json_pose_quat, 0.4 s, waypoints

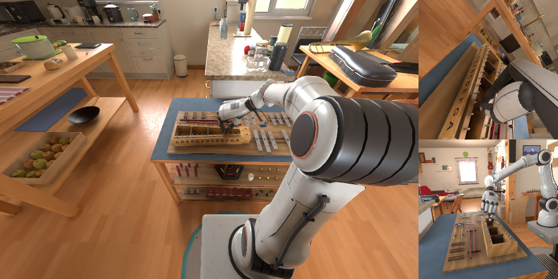R 573 70 826, 26 7 -96, 8 99 9, 0, tips 21 54 176, 23 75 178, 9 64 89, -14 60 79, -31 60 72. Base. Head 0 48. Camera 20 156 1349, 67 0 -74, 0 -100 0
{"arm": {"position": [0.573, 0.070, 0.826], "rotation": [0.129, 0.043, 0.990, 0.038], "gripper": 0.000, "thumb": [0.021, 0.054, 0.176], "index": [0.023, 0.075, 0.178], "middle": [0.009, 0.064, 0.089], "ring": [-0.014, 0.060, 0.079], "little": [-0.031, 0.060, 0.072]}, "base": [0.000, 0.000, 0.000], "head": [0.001, 0.836]}

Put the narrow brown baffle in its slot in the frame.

{"arm": {"position": [0.572, 0.070, 0.816], "rotation": [0.129, 0.043, 0.990, 0.039], "thumb": [0.023, 0.072, 0.170], "index": [0.026, 0.056, 0.170]}, "head": [0.003, 0.837]}
